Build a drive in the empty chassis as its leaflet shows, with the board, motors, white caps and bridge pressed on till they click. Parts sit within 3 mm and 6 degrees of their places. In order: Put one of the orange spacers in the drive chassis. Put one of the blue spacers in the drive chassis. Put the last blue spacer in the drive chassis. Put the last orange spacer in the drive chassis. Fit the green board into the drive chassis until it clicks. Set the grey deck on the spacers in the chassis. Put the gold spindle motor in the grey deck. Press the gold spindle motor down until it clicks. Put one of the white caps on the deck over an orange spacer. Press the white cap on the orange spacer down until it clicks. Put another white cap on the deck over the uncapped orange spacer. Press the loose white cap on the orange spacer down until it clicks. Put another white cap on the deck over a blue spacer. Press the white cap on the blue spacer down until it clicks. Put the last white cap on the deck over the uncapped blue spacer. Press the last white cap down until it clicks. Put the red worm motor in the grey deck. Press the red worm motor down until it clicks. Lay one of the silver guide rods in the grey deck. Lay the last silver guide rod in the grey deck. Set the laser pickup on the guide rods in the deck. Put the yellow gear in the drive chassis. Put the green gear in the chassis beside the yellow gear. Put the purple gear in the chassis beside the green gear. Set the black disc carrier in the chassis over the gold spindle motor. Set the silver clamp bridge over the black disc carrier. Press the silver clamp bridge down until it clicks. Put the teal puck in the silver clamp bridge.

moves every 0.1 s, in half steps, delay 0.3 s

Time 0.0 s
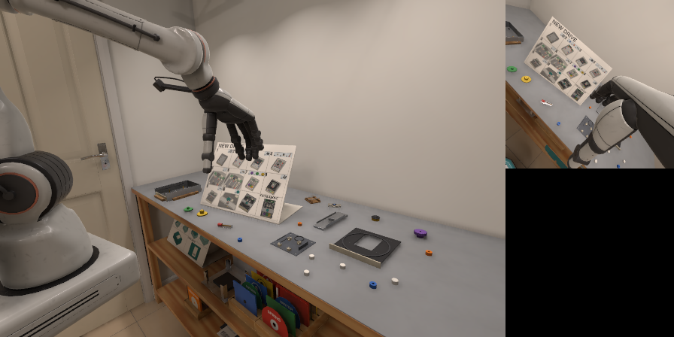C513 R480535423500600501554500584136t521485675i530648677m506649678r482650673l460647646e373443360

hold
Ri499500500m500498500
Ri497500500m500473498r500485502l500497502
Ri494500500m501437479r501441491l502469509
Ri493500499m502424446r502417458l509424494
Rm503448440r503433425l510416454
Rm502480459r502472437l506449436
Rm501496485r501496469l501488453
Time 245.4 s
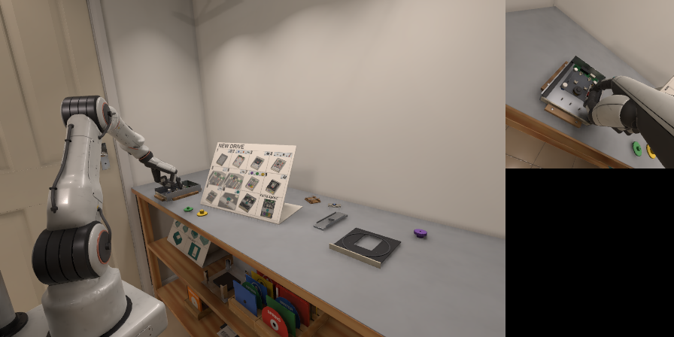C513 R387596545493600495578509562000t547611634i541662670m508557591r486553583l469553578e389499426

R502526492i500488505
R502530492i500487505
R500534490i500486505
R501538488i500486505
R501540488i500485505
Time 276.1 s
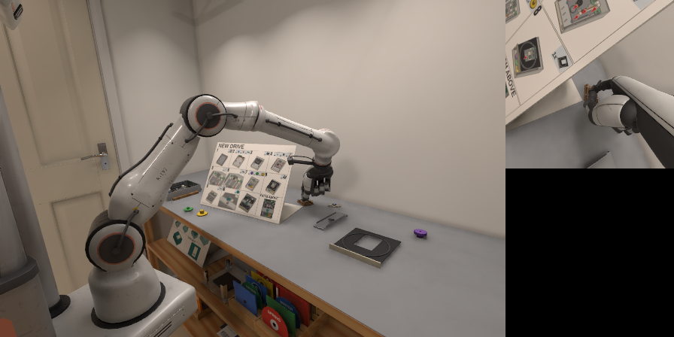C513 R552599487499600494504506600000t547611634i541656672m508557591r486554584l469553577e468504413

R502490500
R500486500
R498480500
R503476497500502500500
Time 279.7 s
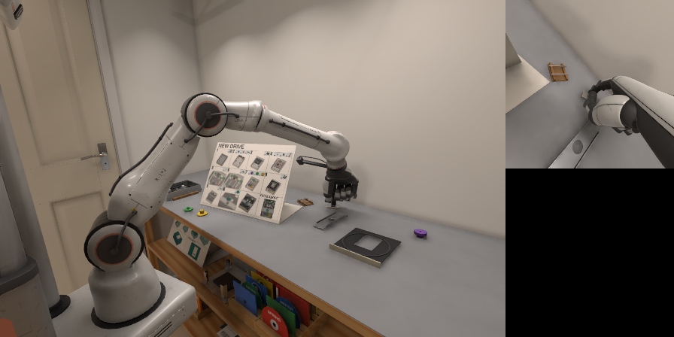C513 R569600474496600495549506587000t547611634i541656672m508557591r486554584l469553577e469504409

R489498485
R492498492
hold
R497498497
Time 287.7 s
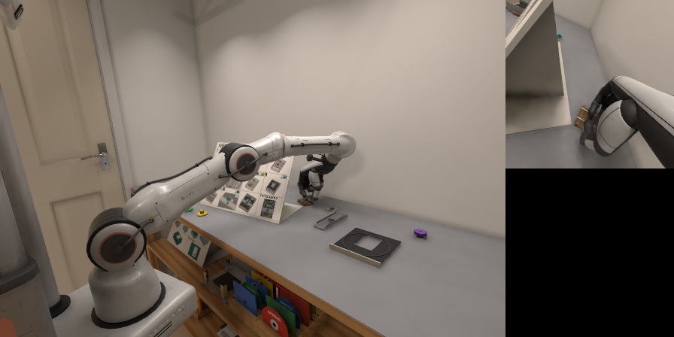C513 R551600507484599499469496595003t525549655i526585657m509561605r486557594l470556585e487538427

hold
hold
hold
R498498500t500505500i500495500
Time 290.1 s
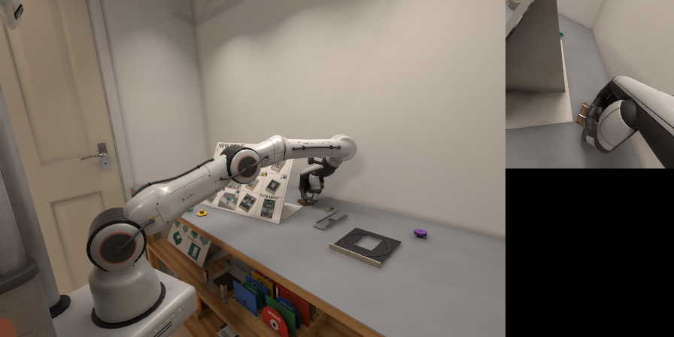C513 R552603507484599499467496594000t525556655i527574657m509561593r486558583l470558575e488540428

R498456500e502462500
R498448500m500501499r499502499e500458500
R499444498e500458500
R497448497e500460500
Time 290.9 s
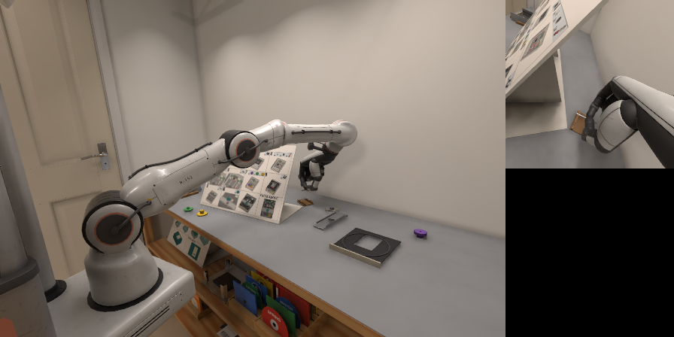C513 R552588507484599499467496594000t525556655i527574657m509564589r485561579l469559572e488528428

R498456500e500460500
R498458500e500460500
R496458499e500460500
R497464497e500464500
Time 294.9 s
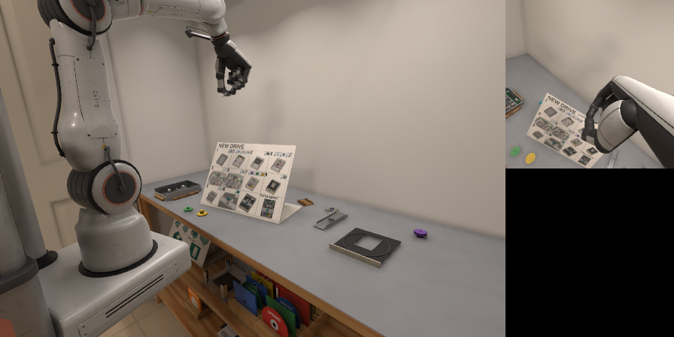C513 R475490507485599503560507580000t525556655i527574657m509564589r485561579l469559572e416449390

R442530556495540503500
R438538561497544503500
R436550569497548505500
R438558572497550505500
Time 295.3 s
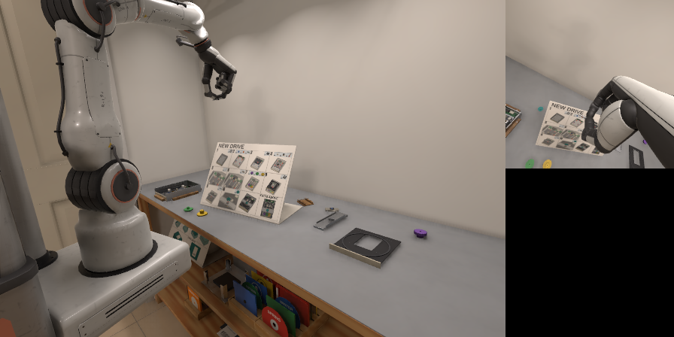C513 R463493516484599505579510561000t525556655i527574657m509564589r485561579l469559572e417449394

R442568573497548505500
R442574571499548506500
R445580567499546506500
R448582562501544506500
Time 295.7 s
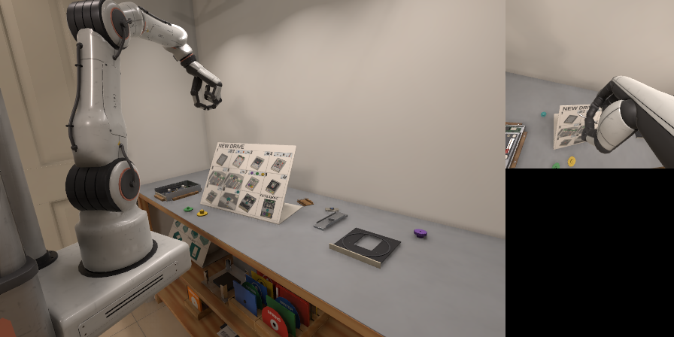C513 R449504531484598508595513529000t525556655i527574657m509564589r485561579l469559572e418452410

R450588556501542506500
R451588552501540504500
R452592546501538504500
R451596542501538506500
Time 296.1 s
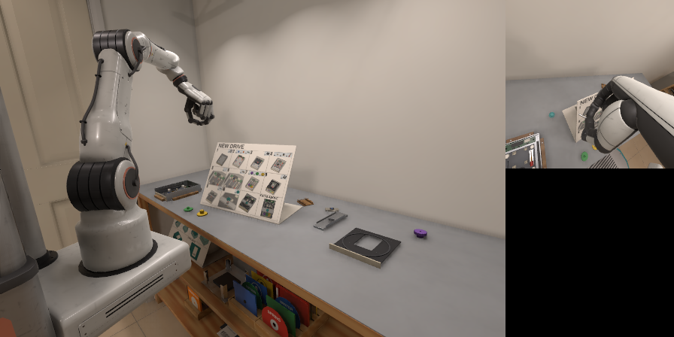C513 R437521546484598512598517493000t525556655i527574657m509564589r485561579l469559572e415462433

R452598536501536506500
R453600532503534505500
R453602524503532505500
R453602518503532505500
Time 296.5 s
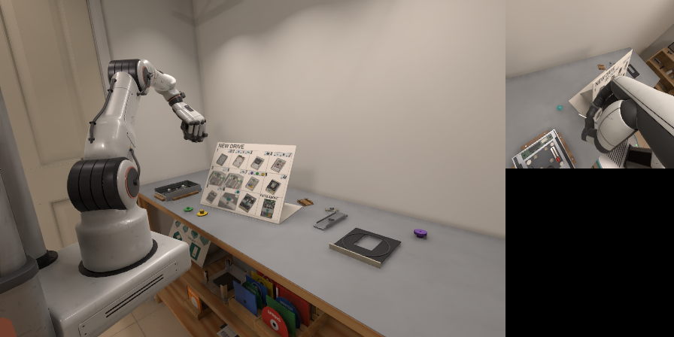C513 R426541558486598516591519464000t525556655i527574657m509564589r485561579l469559572e410477451

R452602513503530505500
R453600507503526503500
R459590499501522502500
R466572494501516502500
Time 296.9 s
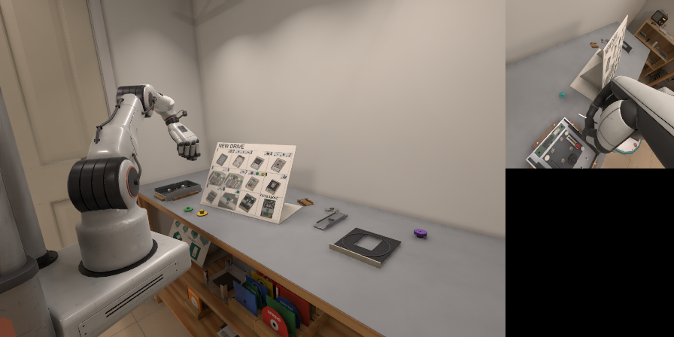C513 R415564564488597520578522442000t525556655i527574657m509564589r485561579l469559572e406493463

R477550494503510503500
R487532495501506502500
R495514495
hold
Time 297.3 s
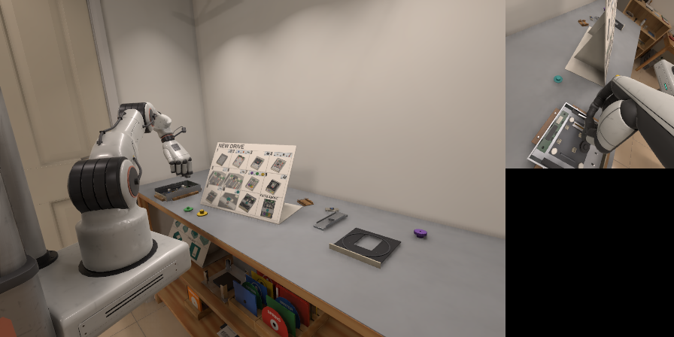C513 R406584565492597523567523429000t525556655i527574657m509564589r485561579l469559572e402505469

hold
hold
R500498498
hold
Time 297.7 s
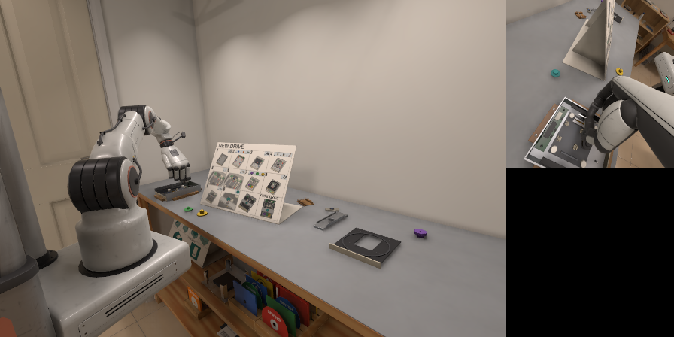C513 R404589564491597523564523427000t525556655i527574657m509564589r485561579l469559572e401506469

B501504500
R501498496 B506516500
B511529500
R498500501500500500500 B514536500
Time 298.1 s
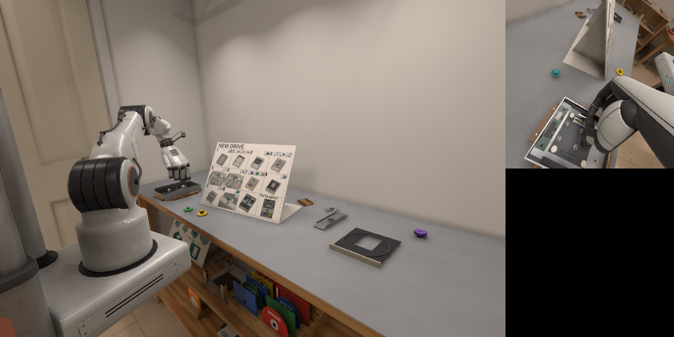C513 R404589565491597523564524427000t525556655i527574657m509564589r485561579l469559572e401506469

B512531500
B507517500
hold
hold
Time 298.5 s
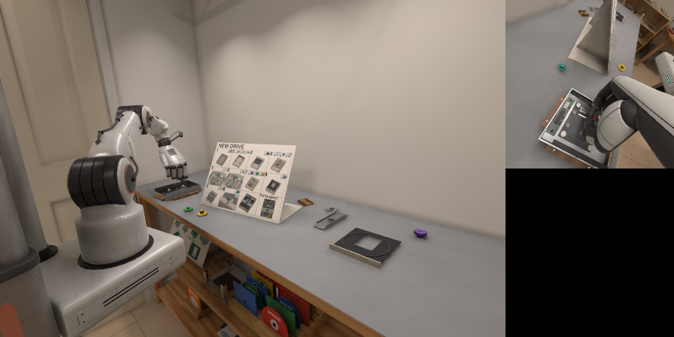C513 R399589571491597524564524427000t525556655i527574657m509564589r485561579l469559572e395506478

hold
hold
hold
hold
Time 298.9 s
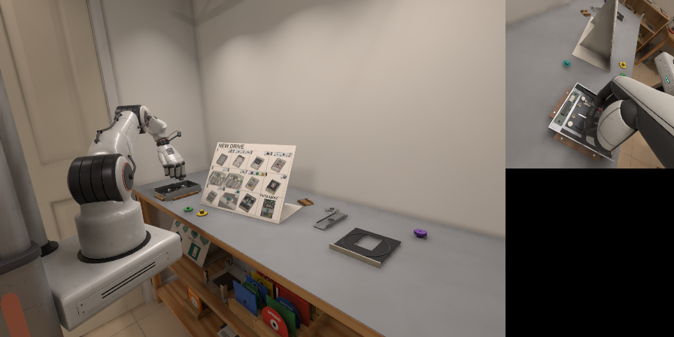C513 R395588577491597524564524427000t525556655i527574657m509564589r485561579l469559572e392505481

hold
R501508496
R501522496
R501538496502500500500
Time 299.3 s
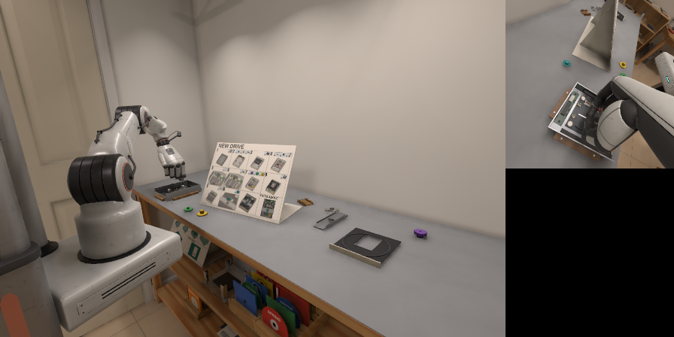C513 R395589577491597524564524427000t525556655i527574657m509564589r485561579l469559572e392506482

R499544496
R501534496
R501518496
R501504496
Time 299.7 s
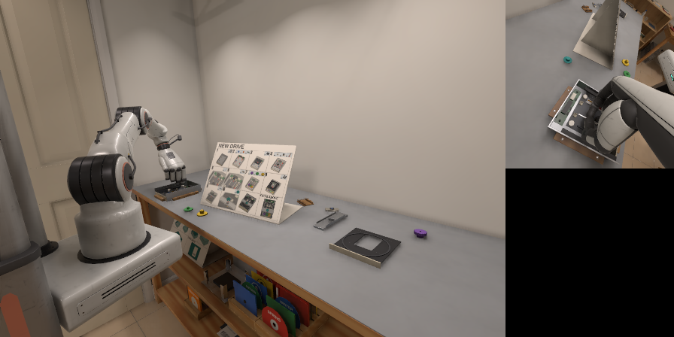C513 R395595577491597524564524427000t525556655i527574657m509564589r485561579l469559572e392506482

hold
hold
hold
hold
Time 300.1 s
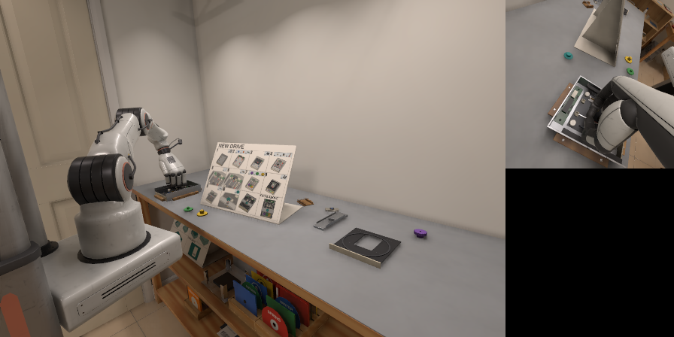C513 R395599577491597524564524427000t525556655i527574657m509564589r485561579l469559572e392507482

R503496497
hold
R503498497
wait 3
R502498499
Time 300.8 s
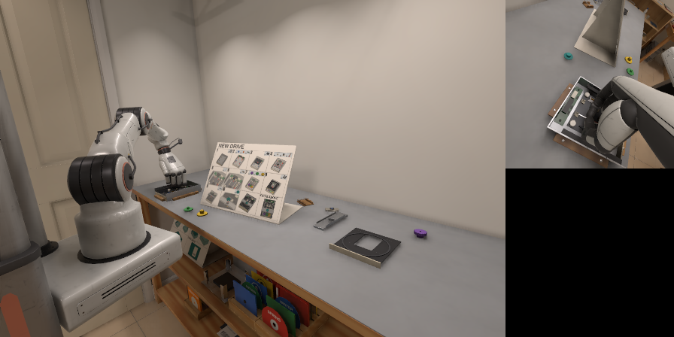C513 R395599577491597524564524427000t525556655i527574657m509564589r485561579l469559572e392507482

R504500501
R504504501
R502506500
R500506498
R500506498
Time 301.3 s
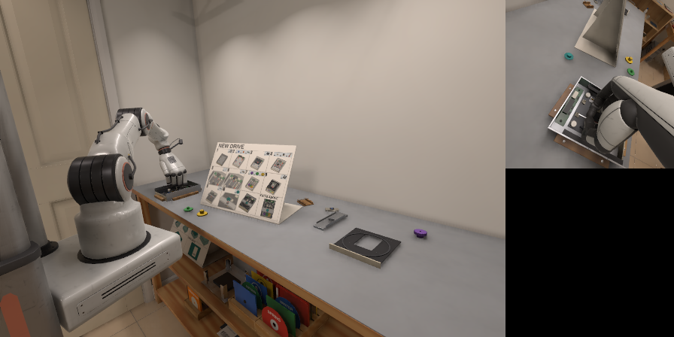C513 R396599577491597524564524427000t525556655i527574657m509564589r485561579l469559572e393508482

hold
hold
R501496496
hold
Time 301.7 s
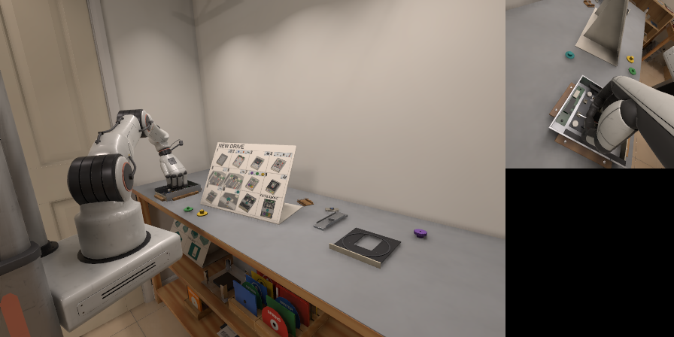C513 R396601577491597524564524427000t525556655i527574657m509564589r485561579l469559572e393509483

hold
R502498499t502506497i500497499
R502498500502500499500
R502498499508500494500
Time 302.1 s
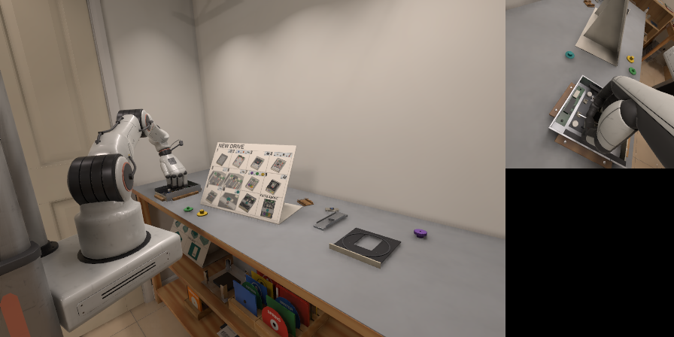C513 R396601577491597524564524427000t525556655i527574657m509564589r485561579l469559572e393509483

R499498496511500488500t501504498i500498499
R499496496509500490500t500501499i500499500
Rt499499500i500501500
Rt500498500
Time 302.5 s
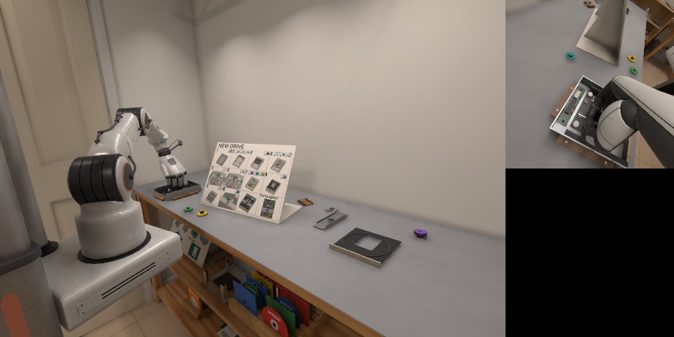C513 R396602578493596527565525428000t525557655i526574657m509564589r485561579l469559572e392507482

Rt500498500i500503500m500500501r500500501l500500501
Rt500496500i499506500m500500503r500499502l500499502
Rt499498500m500498510r500497508l501497507
Rm500498506r500498505l502496507
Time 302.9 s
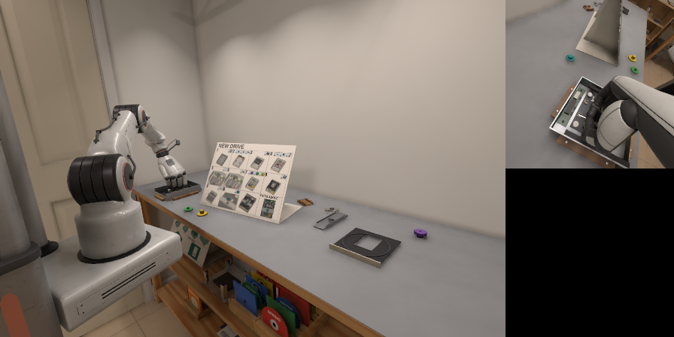C513 R396601578497595530566525429000t525555655i526575657m509564589r485561579l469559572e391505481

Rm499499509r501496506l501498507
Ri500500499m499500508r501497505l501500505
Rl500501504
Rr500500503l501500503
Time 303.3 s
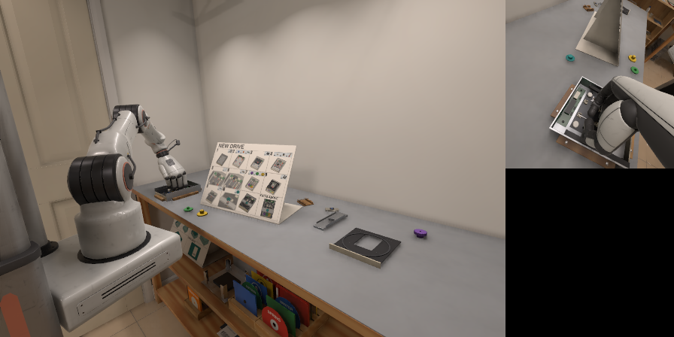C513 R396601578497595530566524429000t524552655i526581657m510562597r486558586l469555579e391505481

Rm500500502r499501502
hold
R501496496r500501502
R501492496t501497500i500502500
R500486498t500496500i499503500r500501501
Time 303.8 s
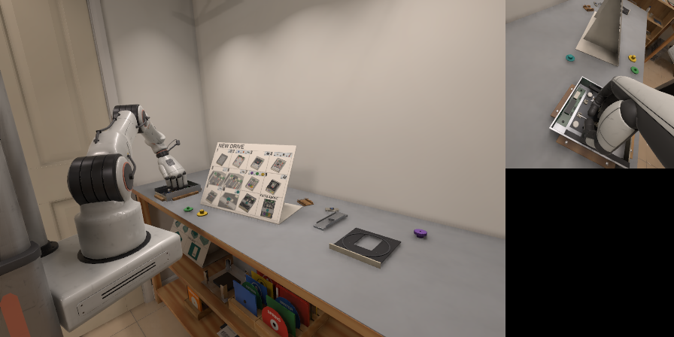C513 R396601578497595530566524429000t524552655i526582657m509561605r486556592l470556585e391505481

R500480498i500503500
R501468496m499500500
R506450493500498500500
R517420488500494500500
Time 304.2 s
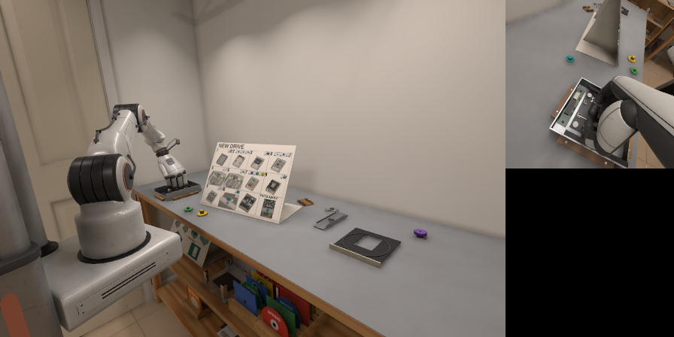C513 R397600578497595530566525429002t524549655i525584657m509562606r486557594l470555585e391504481

R530398478498490500500
R543390467499486498500
R553398459499482498500
R562406453497480497500
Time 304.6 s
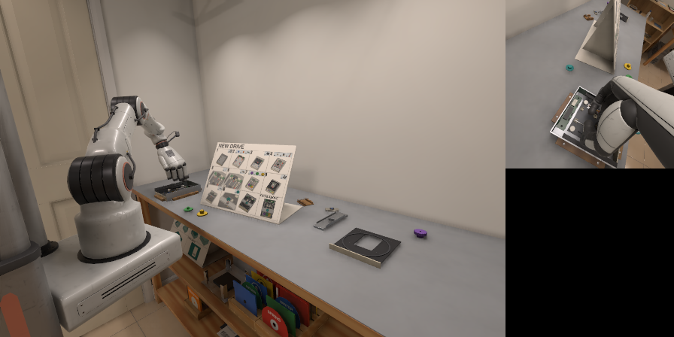C513 R399587576496595530568525431004t524548655i526585657m508562606r486557594l470555585e392498478

R570412449497478497500
R574420446497478497500
R579422443497476497500
R582428441497474497500
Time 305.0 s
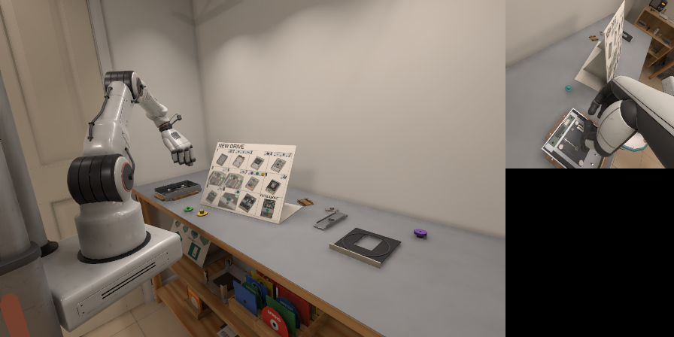C513 R411565568493595529578523441004t524548655i526585657m508562606r486557594l470555585e397479466

R582434439497474497500
R587438436497474495500
R589442437497474495500
R589446435499474496500
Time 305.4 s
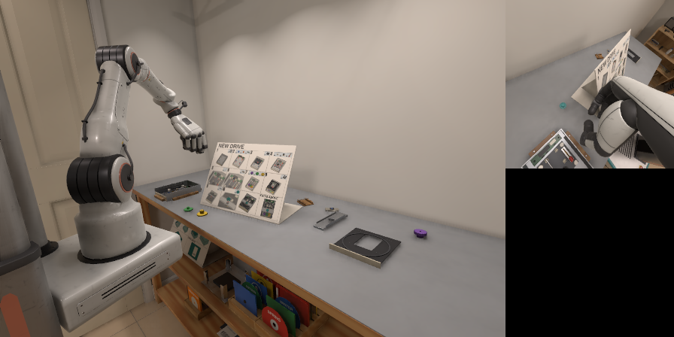C513 R427550556488596526588522457004t524548655i526585657m508562606r486557594l470555585e404464450

R591450435499472496500
R594454434499472496500
R594458434497472495500
R596460434499470496500
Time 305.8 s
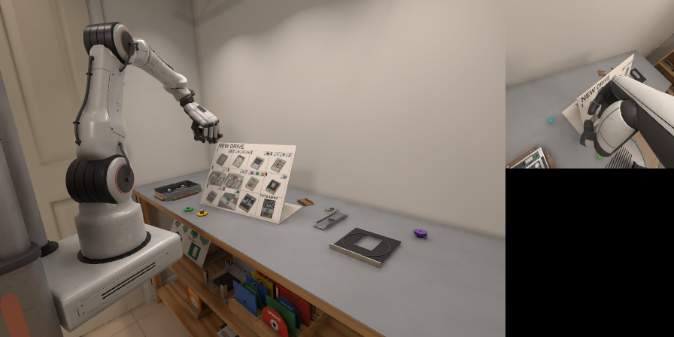C513 R444539545486596523594520473004t524548655i526585657m508562606r486557594l470555585e409455432

R596464434499470496500
R596468432499470494500
R596472434499470494500
R595476438501470494500i501500500
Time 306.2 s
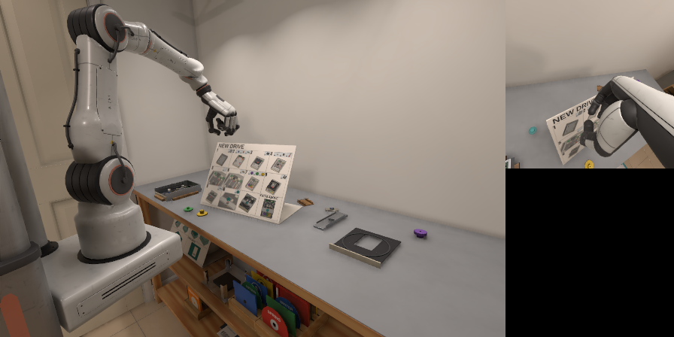C513 R467529529482597518598518499004t524548655i526585657m508562606r486557594l470555585e411451417

R592482442501470496500
R585488444501470496500
R580490449501472494500
R575494452501474494500
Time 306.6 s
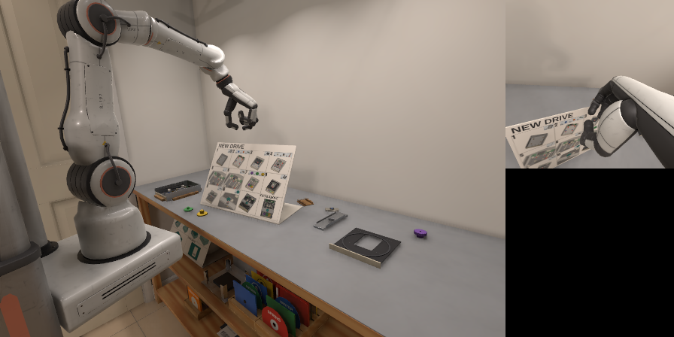C513 R487524516481597515596515522004t524548655i527585657m508562606r486557594l470555585e411450409

R572498455501474496500
R572502457501472496500i499500500m501500500
R571504459501472494500
R569508461501472496500
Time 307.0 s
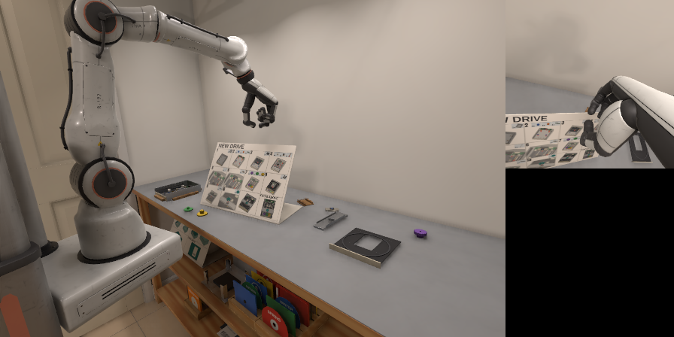C513 R503522507481597512591513540004t524548655i527585657m508562606r486557594l470555585e414450408

R566510462503472497500i499500500
R568516463503470497500
R568520465503468497500
R569528467503466497500
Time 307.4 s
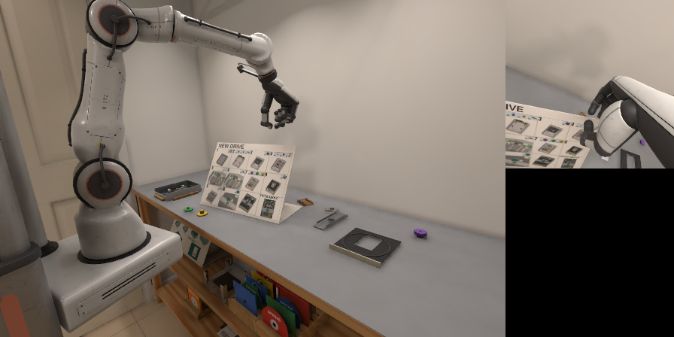C513 R520524497481598508578510561004t524548655i526585657m509562606r486557594l470555585e422451411

R571534469503464497500
R570544475505462497500
R568554481505458497500
R564570489505454497500
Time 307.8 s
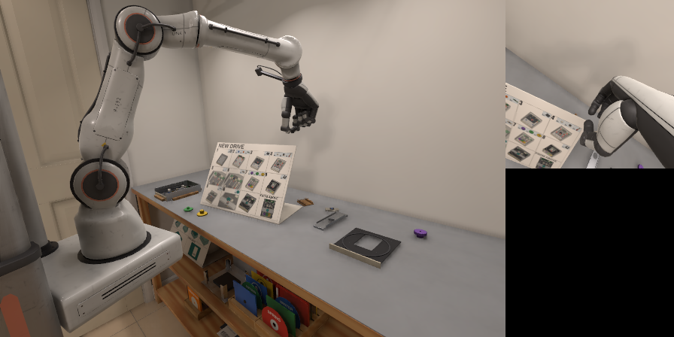C513 R535529490481598505561507579004t524548655i525585657m509562605r486557594l470555585e436456414

R558582497505454497500
R545594511505454497500
R531600524507454497500
R518606535507458497500
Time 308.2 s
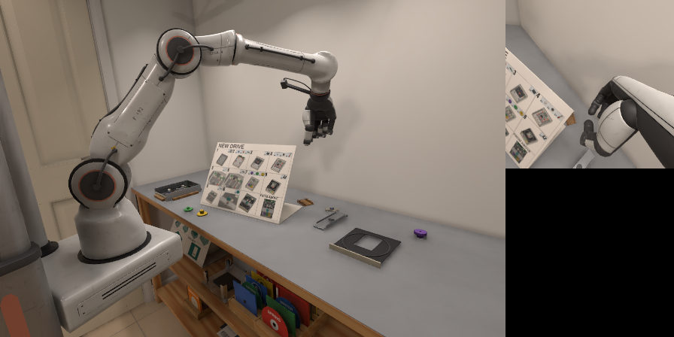C513 R551542487482598502532503595004t524548655i525585657m509562605r486557594l470555585e456467418

R508608543504462499500
R494604552504466499500
R487602554504470499500
R481588553502476499500
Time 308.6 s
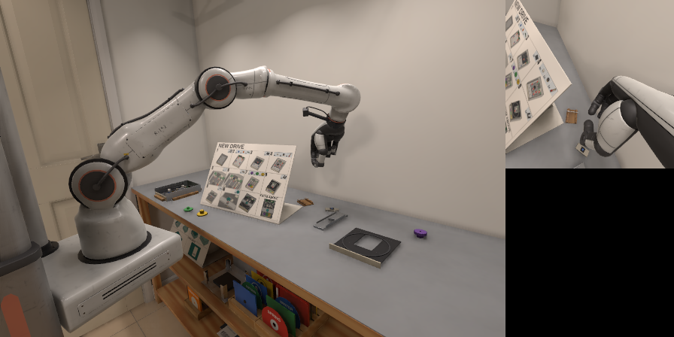C513 R557564493483599501499499600004t524548655i525585657m509562605r486557594l470555585e475488424

R481576547502480499500
R481556537502486499500
R483544527502490500500
R486530523502494500500
